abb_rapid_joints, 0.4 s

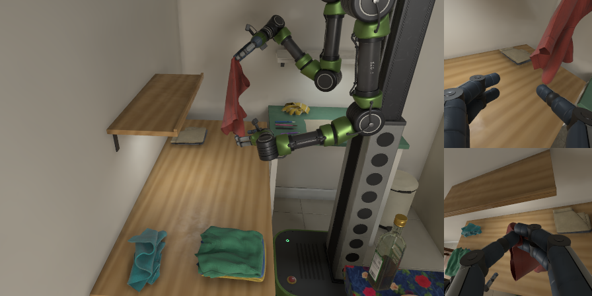R joints 27 -11 143 77 -98 81, 459 -201 502, 75 29 -59, 13 -94 -30, 0, tips 0 -6 145, 12 4 147, -12 5 146. L joints 4 -17 92 80 -91 5, 417 30 231, 61 -71 -34, -71 -68 15, 50, tips 0 34 146, 12 -33 147, -12 -33 147. Torso joints 845. Base. Camera 395 1255 891, 8 -86 -51, -100 -9 -1
T_ROB_R: MoveAbsJ [27.2,-10.9,142.9,76.6,-97.5,80.6], vmax, fine, tool0;
T_ROB_R: g_MoveTo 0.0;
T_ROB_R: Set_thumb [0.0,-6.3,145.0];
T_ROB_R: Set_index [11.5,3.7,146.7];
T_ROB_R: Set_middle [-11.5,4.7,146.1];
T_ROB_L: MoveAbsJ [3.9,-16.9,92.5,80.2,-90.7,4.9], vmax, fine, tool0;
T_ROB_L: g_MoveTo 49.9;
T_ROB_L: Set_thumb [0.0,34.2,145.5];
T_ROB_L: Set_index [11.5,-32.7,146.7];
T_ROB_L: Set_middle [-11.5,-32.9,147.1];
Set_torso [845.3];
Set_base [0.0,0.0,0.0];

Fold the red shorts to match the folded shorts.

T_ROB_R: MoveAbsJ [27.2,-10.9,142.9,76.7,-97.5,80.5], vmax, fine, tool0;
T_ROB_R: Set_thumb [0.0,17.2,131.2];
T_ROB_R: Set_index [11.5,-15.6,136.0];
T_ROB_R: Set_middle [-11.5,-13.0,136.4];
T_ROB_L: MoveAbsJ [-0.6,-11.6,80.1,83.2,-94.4,-15.2], vmax, fine, tool0;
T_ROB_L: g_MoveTo 49.6;
T_ROB_L: Set_thumb [0.0,34.3,145.5];
T_ROB_L: Set_middle [-11.5,-33.0,147.0];
Set_base [0.0,0.1,0.0];
